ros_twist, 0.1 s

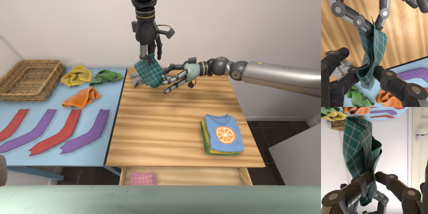R 573 -19 1064, -4 99 -14, -100 -4 1, 0, tips 0 -10 146, 23 84 143, 0 8 148, -23 78 145. L 594 45 1121, -1 0 -100, -91 42 1, 1, tips 0 6 143, 23 -46 152, 0 -12 148, -23 -45 152. Base. Head 0 54. Camera 129 -1 1444, 58 0 -82, 0 -100 0

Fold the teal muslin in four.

right_twist: {linear: {x: -0.003, y: 0.000, z: 0.020}, angular: {x: 0.00, y: 0.00, z: 0.00}}
right_gripper: {position: 0.000}
right_thumb: {thumb_x: 0.000, thumb_y: 0.000, thumb_z: 0.000}
right_index: {index_x: 0.000, index_y: 0.000, index_z: 0.000}
right_middle: {middle_x: 0.000, middle_y: 0.000, middle_z: 0.000}
right_ring: {ring_x: 0.000, ring_y: 0.000, ring_z: 0.000}
left_twist: {linear: {x: -0.002, y: -0.001, z: 0.026}, angular: {x: 0.00, y: 0.00, z: 0.00}}
left_gripper: {position: 0.006}
left_thumb: {thumb_x: 0.000, thumb_y: 0.083, thumb_z: 0.020}
left_index: {index_x: 0.000, index_y: -0.242, index_z: -0.085}
left_middle: {middle_x: 0.000, middle_y: -0.036, middle_z: -0.004}
left_ring: {ring_x: 0.000, ring_y: -0.247, ring_z: -0.085}
cmd_vel: {linear: {x: 0.000, y: 0.000}, angular: {z: 0.00}}
head: {pan: 0.00, tilt: 0.00}
